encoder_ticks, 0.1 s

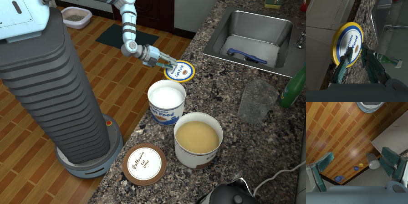R joints 70 0 45 0 -115 0, 553 -212 1126, 0 0 -100, 0 100 0, 120. L joints -38 57 109 -10 -81 28, 200 603 961, 15 82 -56, 6 55 83, 24. Torso joints 488. Camera 976 303 1713, -60 15 -78, 30 95 -6
2842,2048,2563,2048,738,2048,120,1615,2691,3286,1938,1127,2370,24,488

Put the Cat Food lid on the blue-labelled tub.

2842,2048,2561,2048,740,2048,120,1595,2518,3285,1623,1170,2428,34,488
